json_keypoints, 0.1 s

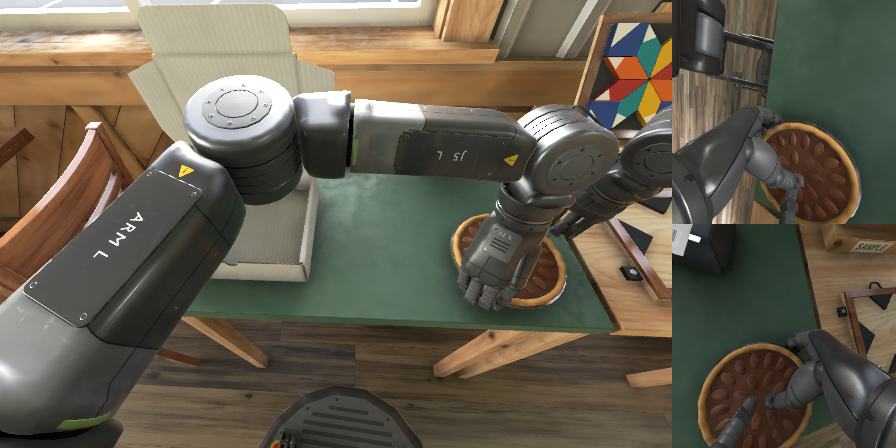R 466 -278 39, -29 39 -87, 71 -52 -47, 71, tips 15 4 125, 24 90 125, 6 90 125, -10 40 66, -22 39 60. L 400 -201 42, 29 -43 -85, 73 -47 49, 83, tips 15 2 124, 21 -97 126, 4 -96 125, -12 -97 121, -28 -97 106. Base. Camera 166 7 439, 59 9 -80, 12 -99 -3
{"right": {"points": [501.1, -324.6, 144.0, 433.5, -254.2, 60.7, 498.5, -301.4, 17.8], "thumb": [15.1, 3.8, 124.7], "index": [23.5, 90.0, 125.3], "middle": [6.0, 89.6, 125.3], "ring": [-9.7, 40.5, 66.1], "little": [-21.7, 38.9, 59.6]}, "left": {"points": [365.1, -149.2, 144.2, 438.2, -225.1, 67.0, 362.8, -176.4, 16.5], "thumb": [15.0, 2.0, 124.1], "index": [21.1, -96.5, 125.6], "middle": [4.1, -95.5, 125.3], "ring": [-12.4, -97.2, 121.4], "little": [-28.2, -96.7, 106.3]}, "base": [0.0, 0.0, 0.000]}

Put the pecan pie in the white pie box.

{"right": {"points": [497.0, -321.6, 149.7, 429.3, -251.2, 66.5, 494.3, -298.3, 23.5], "thumb": [15.3, 3.6, 124.7], "index": [23.7, 89.5, 125.3], "middle": [6.0, 89.5, 125.3], "ring": [-9.7, 40.8, 66.2], "little": [-21.4, 38.9, 58.9]}, "left": {"points": [369.6, -152.0, 150.4, 442.9, -227.9, 73.5, 367.5, -179.4, 22.7], "thumb": [15.1, 2.3, 124.1], "index": [21.0, -95.9, 125.8], "ring": [-12.5, -96.5, 121.6]}, "base": [-0.1, -0.2, 0.000]}
